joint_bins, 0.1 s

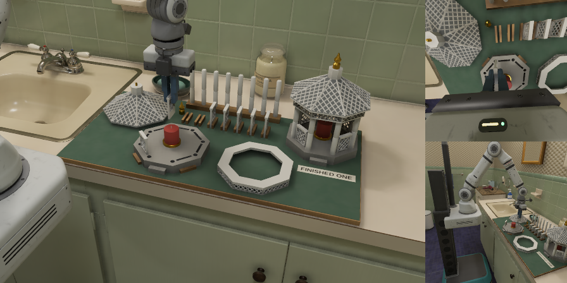R joints 21 29 118 1 33 -25, 488 -167 923, 0 0 -100, 5 -100 0, 7. Torso joints 534. Base. Camera -342 -560 1413, 78 27 -56, 34 -94 2

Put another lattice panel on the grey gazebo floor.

126 123 141 128 120 129 15 128 128 128 128
